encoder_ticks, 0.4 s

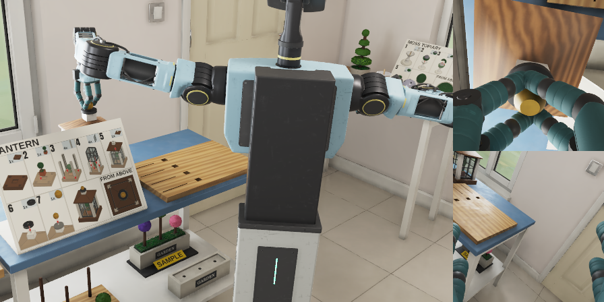R joints 27 79 -35 85 -14 70 147, 490 -313 317, 30 95 -12, 88 -22 43, 112, tips 19 -66 131, 19 66 131, -19 66 131, -19 -66 131. L joints 32 104 -37 81 -78 87 -148, 347 623 274, 0 0 -100, -65 -76 0, 0, tips 20 1 128, 19 -6 131, -19 -2 128, -19 8 132. Torso joints 710. Base. Camera -1341 139 879, 91 1 -41, 3 -100 5
2354,2942,1645,3012,1889,2847,3726,112,19,-66,131,19,66,131,-19,66,131,-19,-66,131,2408,3228,1629,2967,1160,3043,367,0,20,1,128,19,-6,131,-19,-2,128,-19,8,132,710,0,0,2048

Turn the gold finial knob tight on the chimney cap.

2354,2942,1645,3013,1889,2846,3726,112,19,-66,131,19,66,131,-19,66,131,-19,-66,131,2404,3228,1629,2965,1161,3041,429,5,19,14,131,19,-13,130,-19,-14,130,-19,13,130,710,0,0,2048
